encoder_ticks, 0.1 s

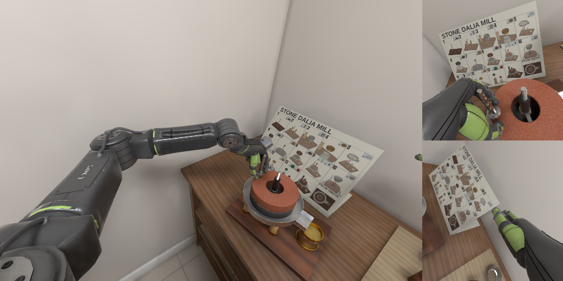R joints 80 57 -52 106 69 -91 36, 514 -280 327, -1 0 -100, 100 9 -1, 30, tips 56 104 74, 27 144 96, 4 154 102, -18 145 97, -40 123 85. L joints 78 41 -79 97 67 -56 51, 556 87 180, -8 -30 -95, -97 24 1, 28, tips 15 -25 124, 24 -68 125, 6 -68 125, -10 -41 62, -22 -41 54. Torso joints 457. Base. Head 28 36. Camera 102 40 622, 72 38 -58, 47 -89 0
2960,2697,1459,3253,2834,1008,2456,30,56,104,74,27,144,96,4,154,102,-18,145,97,-40,123,85,2937,2518,1144,3155,2813,1416,2633,28,15,-25,124,24,-68,125,6,-68,125,-10,-41,62,-22,-41,54,457,0,0,2048,2363,2453

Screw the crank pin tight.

2960,2698,1459,3253,2834,1008,2457,30,56,104,75,27,143,97,4,153,101,-18,145,98,-40,123,85,2934,2487,1136,3227,2614,1270,2990,29,15,-24,124,24,-69,125,6,-67,125,-10,-41,63,-21,-39,57,457,0,0,2048,2363,2453
